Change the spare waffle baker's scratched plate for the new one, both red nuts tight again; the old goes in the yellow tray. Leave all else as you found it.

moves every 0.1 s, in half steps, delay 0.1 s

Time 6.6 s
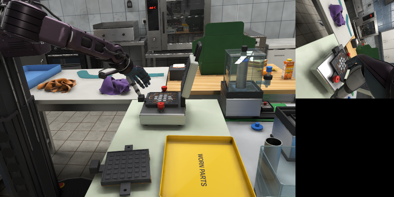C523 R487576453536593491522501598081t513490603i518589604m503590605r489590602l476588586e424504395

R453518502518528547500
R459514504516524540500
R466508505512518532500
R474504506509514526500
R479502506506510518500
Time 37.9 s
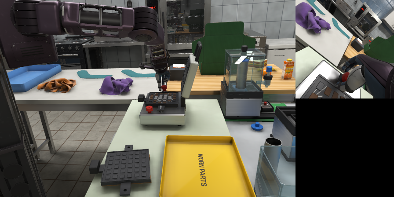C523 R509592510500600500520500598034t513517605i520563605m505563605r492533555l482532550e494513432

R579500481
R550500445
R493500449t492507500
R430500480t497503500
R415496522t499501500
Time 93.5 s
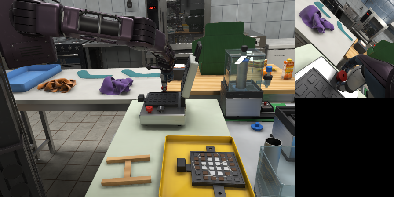C523 R514593506499600500507500600033t513517605i520562605m505562605r492534556l482533550e493519428

hold
hold
R497498500
hold
hold
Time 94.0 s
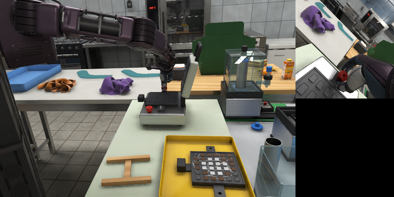C523 R514593507499600500506500600033t513517605i520562605m505562605r492534556l482533550e493519428

Rt500505500i500496500m500495500
R496498502500500497500
R496498502500502497500t500505500i500496500m500495500
Rt499500500i500496500m500495500
R499498502500502500500i500496500m500495500
R499498502500504500500i500496500m500495500
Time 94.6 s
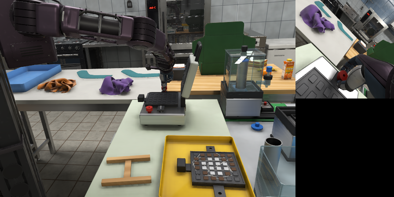C523 R514593507500600500507500600024t512519605i520556605m505556606r492534556l482533550e493519428

R497498500500516500500i500496500m500500499e503474505
R497498500500530500500t500503499i500501500m500498499
R496500499500540500500t501510498i500498499m500495498r500500499l500500499e504454517
R496500499499546502500t502514496i499495498m500492497r500500497l501500498e502482504
R494500500499548502500t502513497i499493498
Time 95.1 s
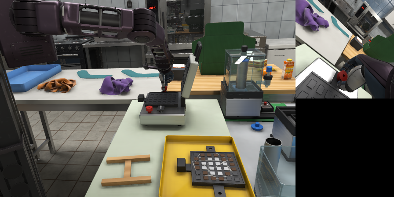C523 R514593507500600499530500595021t511521604i520555605m506555605r492534555l482533550e494512431

R497500500500560500500m499491497l501500498e497540482
R497498500501570498500t504513497i499493498m499489496r500500498l500500498
R500498500501568498500t506515496m499488496r500500498l500500498
R501498498501554498500t507516496m499487495r500500498l500500498
R500498497500534500500r500500498l500500498
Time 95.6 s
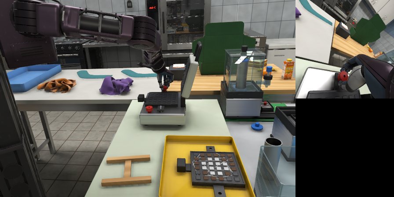C523 R514593507500600500571500571020t509522604i520553605m506556606r492534551l482533546e493520429

R498498499t508517496r500500498
hold
Rt509517495i498494498r500500498l500501498
hold
Rt505510498i499496499m499492497l500500499
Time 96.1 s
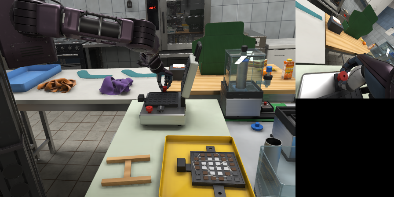C523 R514593507500600500575500566020t509522604i520553605m506556606r492534549l482534544e493521429

Rt500502500i500499500m500499500r500500501l500499501
R498498499500500500500t499498500i500502500m500502500
Rt500496500i500504500m500504500
R498492496500498500500t501493500i500508500m500508500r500500501l500500501
R498474496t502488500i500516500m500513499r500500503l500500503
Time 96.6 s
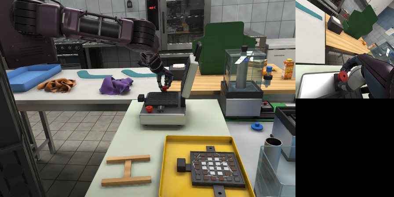C523 R514593507500600500575500566026t509519604i521556605m506559606r492534549l482533545e493521429

R492458482500488500500t503491500m500510499r500500503
R479450451500464500500i499508500r500499503l500500503e516450432
R464456413500436500500t502498500r500500502l501500503e515438394
R453466386499414502500l500500501e508422380
R449478382499410502500i500499500r500500502l500500501
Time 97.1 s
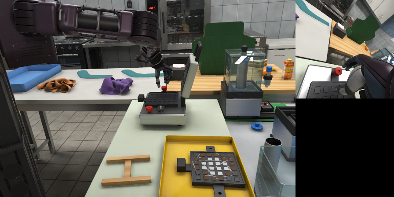C523 R510584496500600500554500584048t512509604i520570605m506570605r492533553l482533549e495509412

R457486403502424501500l500500501
R467492424502440501500r499500502
R474496438500450500500e491470461
R474498435498448499500e483522428
R464500419499434502500e468570393
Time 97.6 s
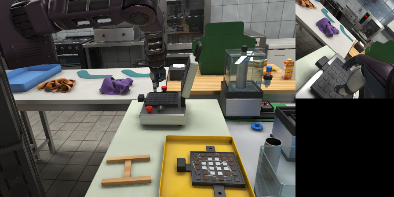C523 R502582474500600500498500600048t512509604i520569605m506570605r491533556l482533550e493499397

R458504401500424500500
R465514418502436501500
R478530452500460500500
R489530482500480500500
R495520496
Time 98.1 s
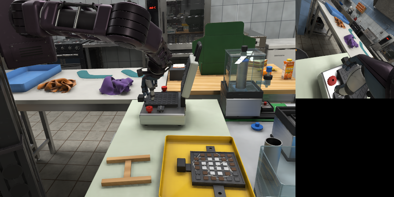C523 R495585458500600500458500591048t512509604i520569605m506570605r491533556l482533550e488510384

hold
R498502499
R498500499498500499500
hold
R497498503
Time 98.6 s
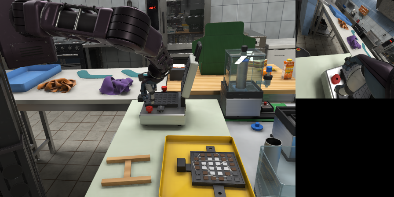C523 R495587457500600500456500590048t512509604i520569605m506570605r491533556l482533550e488511384

hold
hold
hold
R499518502t500505500i500495500m500495500
R497536503
R496550505t500505500i500495500
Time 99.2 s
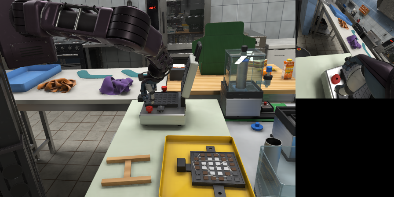C523 R495589458500600500456500590044t512511604i520567605m506568605r491533556l482533550e488513385

R496548505t500504500i500495500m500495500
R497532503t500504500i500496500m500495500
R499514502500500500500t500504500i500496500m500495500
Rt500504500i500496500m499496500
Rt500504500i500496500m499496500
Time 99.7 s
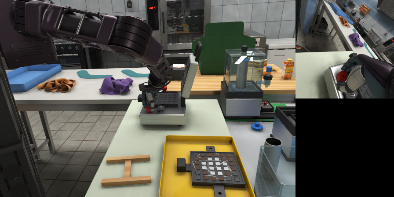C523 R495596458500600500456500590031t513517604i520560605m506560605r491533556l482533550e488517387

Rt500504500i500496500m500496500
R499496502t500504500i500496500m500496500
R497482500t500504500i500496500m500496500
R497464500t500499500i500496500m500501500e501476493
R502446501500502500500t500507498i500498499m500498499r500500499
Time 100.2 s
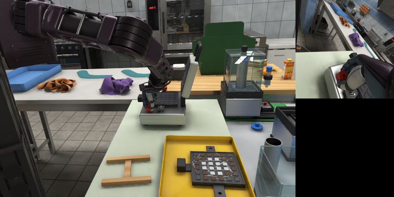C523 R495594458500600500456500590023t513520605i520555605m505556605r491533556l482533550e488515386

R511438502500506500500t501514496i499496498m500495498r500500498l500500498
R531452500500518500500t502517495i499495498m500493497r500500497l501500498
R548472502500526500500t501512497i499495499m500494498
R554488502500528500500i499494499r500500498l501500498
R546496502500524500500r500500498
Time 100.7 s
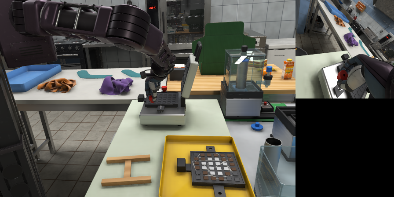C523 R502585458500600500467500594021t513522604i520555605m506556605r491533553l482533548e488510384

R527498502500516500500t501512497r500500498l500500498
R511500502m499493498r500500498l500500498
Rr500500498
Rt501513497i499493498r500500498l500501498
Rr500501498
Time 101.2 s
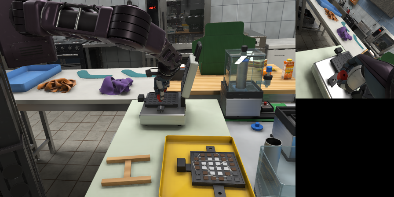C523 R507585458499600500476500597020t513522604i520555605m505555605r492533550l482533545e488510384

Rt501514496l500501498
Rm500493497r500501499
Rr500501499l500501499
Rt502515496l500501499
hold
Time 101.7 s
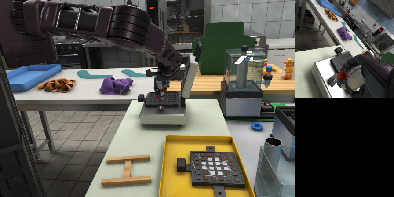C523 R507585458500600500476500597020t513522604i520555605m505555605r492535548l482535543e488510384

Ri499493498m500492497r500501499
Rt501516496i499492498
Rt501516495
Rr500501500
hold
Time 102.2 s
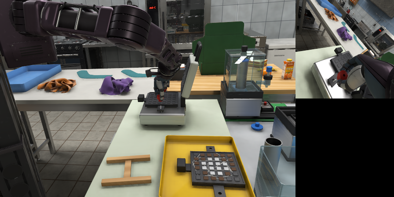C523 R507585458500600500476500597020t513523604i520555605m505555605r492536547l481535543e488510384

hold
R498510499
R498522499
R498526499
R499522502e502508507
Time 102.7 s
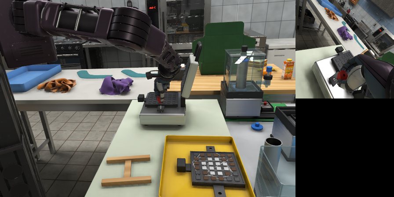C523 R507588458500600500476500597020t513523604i520555605m505555605r492536547l481535543e488512385

R499516502e503504508
R497514500
R497508500
R497504500500502500500
hold
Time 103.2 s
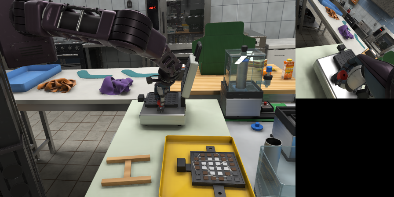C523 R507591458500600500476500597020t513523604i520555605m505555605r492536547l481535543e489513386

hold
hold
R499504502498512499500
R499510502498528499500
R497508500498544499500
R497504500500552500500
